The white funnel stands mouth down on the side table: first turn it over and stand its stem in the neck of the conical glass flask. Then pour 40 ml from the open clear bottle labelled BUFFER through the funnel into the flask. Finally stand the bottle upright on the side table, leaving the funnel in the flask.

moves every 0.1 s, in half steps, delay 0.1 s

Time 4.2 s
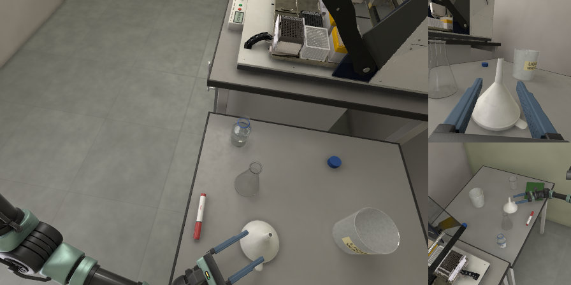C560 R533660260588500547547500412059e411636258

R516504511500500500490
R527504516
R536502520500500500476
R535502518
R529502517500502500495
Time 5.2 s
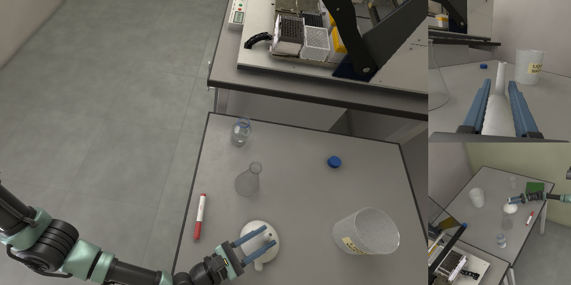C560 R544661267588500547547500412030e421634258

R500500500500500500484
hold
hold
hold
R500500500500500500493
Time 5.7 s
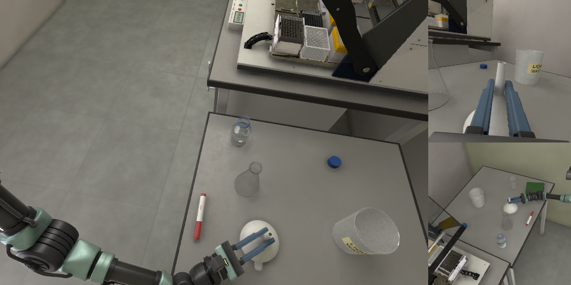C560 R544661267588500547547500412018e421634259

hold
R500498500
R500490500500500500504
R500478500
R500460500
R498448501e481496481
R498454501e484494482
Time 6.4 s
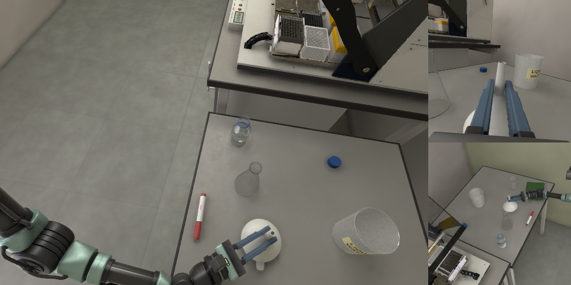C560 R544654267588500547547500412018e419634258

R500468500e491498489
R500484500
hold
hold
hold
R499492503495500496500
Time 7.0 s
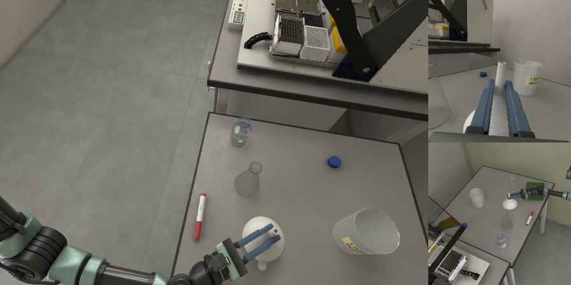C560 R544648267588500547547500412018e416633255

R500482507486500492500
R500466514475500487500
R497454521465498482500
R495444526455500476500
R496438531447500472500
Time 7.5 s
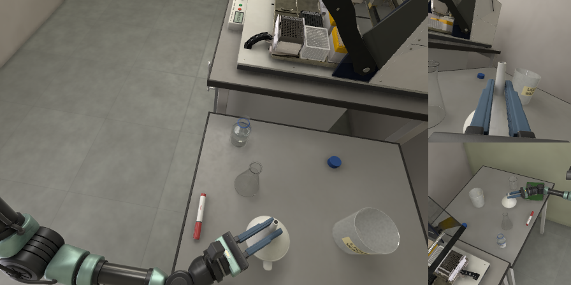C560 R544643270588500547546484413018e414634255

R496440531442500468500e491496489
R496448528441498466500
R496456528439498467500
R496462528439500467500
R496466528439500467500
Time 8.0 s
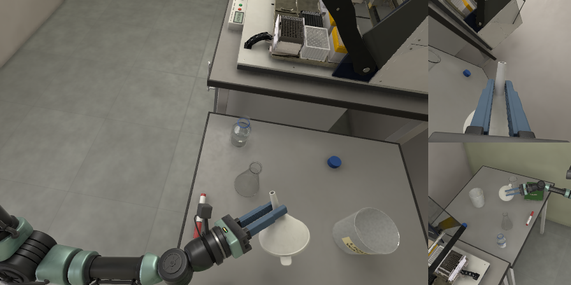C560 R543627277588500547534430437018e412633253

R496468528439500467500e499494491
R495468526439500467500e500492486
R495470526439500467500e503492489
R496478531439500467500e503494493
R497488533439500467500e501496494
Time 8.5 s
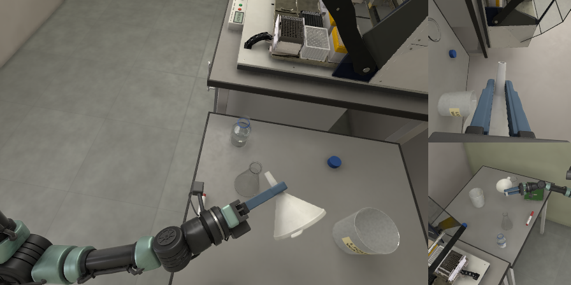C560 R542617286588500547503400495018e412632251

R495498534439500467500
R495508534439500467500
R494516536439500467500
R494520536437500466500e501494490
R494520536437500466500
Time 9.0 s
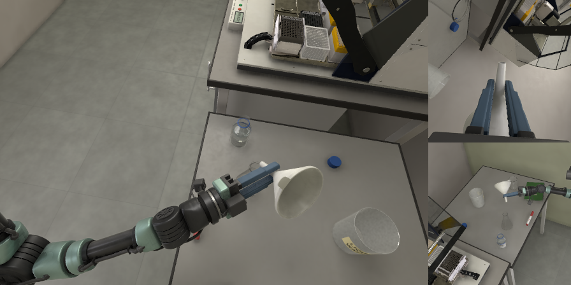C560 R541617294588500547475415546018e412632250

R494520536438498468500
R495520538440498469500
R496522535443500469500
R496526531450500472500
R496528524460500478500
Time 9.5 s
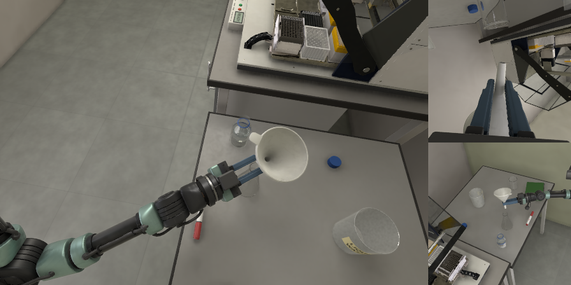C560 R539623306588500547454473585018e413631249

R498528515472500485500
R497526511483500492500
R499520506
R500514500497502499500
hold
